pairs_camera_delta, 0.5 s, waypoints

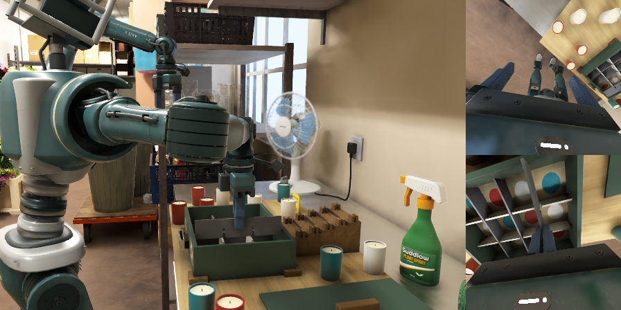R 13 153 896, -1 99 16, 19 16 -97, 3. L -214 -140 1292, -1 99 17, 62 13 -78, 110. Base. Camera 407, 1 -99 -16

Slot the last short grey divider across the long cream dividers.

R: position x=+0 y=+13 z=+2 grip=-3
